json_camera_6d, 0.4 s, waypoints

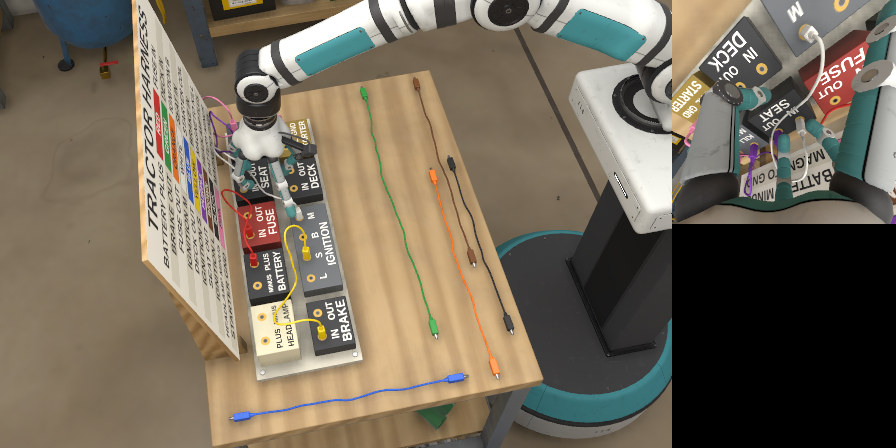R -138 -101 1347, -3 56 83, -98 13 -13, 60, tips 0 -38 147, 113 -37 129, 22 30 146, -23 31 147, -113 -37 129. Base. Camera 1171, -5 -55 -84
{"arm": {"position": [-0.138, -0.101, 1.347], "rotation": [0.175, 0.820, -0.545, -0.984, 0.127, -0.125], "gripper": 0.060, "thumb": [0.000, -0.038, 0.147], "index": [0.113, -0.037, 0.129], "middle": [0.022, 0.030, 0.146], "ring": [-0.023, 0.031, 0.147], "little": [-0.113, -0.037, 0.129]}, "base": [0.000, 0.000, 0.000]}

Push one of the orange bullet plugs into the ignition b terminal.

{"arm": {"position": [-0.117, -0.116, 1.287], "rotation": [-0.037, 0.837, -0.546, -0.996, 0.015, 0.091], "gripper": 0.046, "thumb": [0.000, -0.030, 0.147], "index": [0.113, -0.037, 0.129], "middle": [0.018, 0.025, 0.146], "ring": [-0.017, 0.025, 0.147], "little": [-0.113, -0.037, 0.129]}, "base": [0.000, 0.000, 0.000]}
